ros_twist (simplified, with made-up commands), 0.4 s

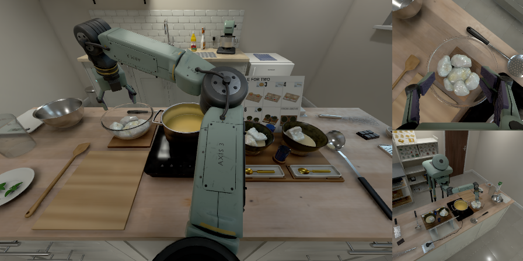R 753 307 174, 28 19 -94, 62 -79 2, 94. Base. Head 0 40. Camera 241 0 459, 76 0 -64, 0 -100 0

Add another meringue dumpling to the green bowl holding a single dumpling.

twist: {linear: {x: 0.021, y: 0.003, z: -0.017}, angular: {x: -0.08, y: -0.03, z: 0.69}}
gripper: {position: 0.061}
cmd_vel: {linear: {x: 0.000, y: 0.000}, angular: {z: 0.000}}
head: {pan: 0.00, tilt: 0.00}
